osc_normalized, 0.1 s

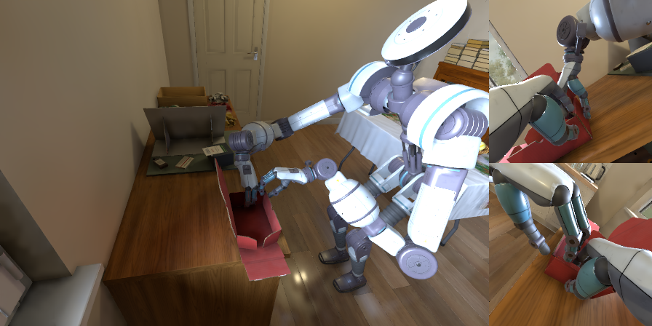R 712 16 33, 0 -2 -100, 6 100 -2, 8, tips 21 51 152, 30 79 153, 5 81 154. L 640 38 77, 60 -2 -80, -80 5 -60, 31, tips 21 -34 153, 29 -88 155, 6 -82 154. Base. Camera 926 737 726, -21 -80 -56, -97 23 4

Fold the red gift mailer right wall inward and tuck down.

[0.000, 0.000, 0.000, 0.000, 0.000, 0.000, 1.00, 0.000, 0.000, 0.000, 0.000, 0.000, 0.000, -0.001, -0.007, -0.001, 0.000, 0.000, 0.000, 0.000, 0.000, 0.000, 0.72, 0.000, 0.000, 0.000, -0.003, 0.030, -0.003, 0.000, 0.000, 0.000, 0.000, 0.000, 0.000]
